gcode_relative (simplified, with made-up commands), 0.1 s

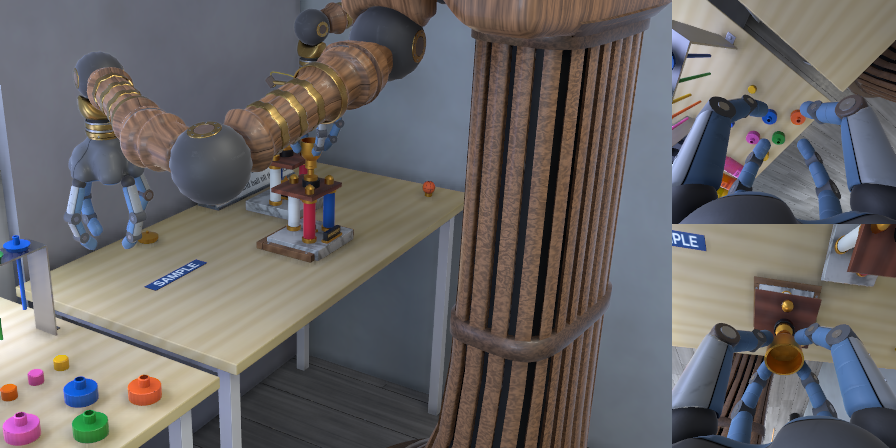R 556 -115 259, 0 0 -100, -49 -87 0, 50, tips 0 -35 178, 35 0 179, 0 35 179, -34 0 179. L 446 560 268, 0 0 -100, 0 -100 0, 69, tips 0 45 179, 44 0 179, 0 -44 179, -44 0 179. Base. Camera -778 1442 874, 58 -72 -37, -77 -63 2

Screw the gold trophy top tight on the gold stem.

T1 G91 G1 X0.1 Y0.1 Z0.7 A0.0 B0.0 C-7.2 S33.3
T1 M100 (thumb) 0.0 1.7 -0.7
T1 M100 (index) -2.7 0.0 -1.7
T1 M100 (middle) 0.0 -2.7 -1.3
T1 M100 (ring) 2.8 0.0 -1.3
T2 G91 G1 X0.0 Y0.0 Z0.0 A0.0 B0.0 C0.0 S69.7
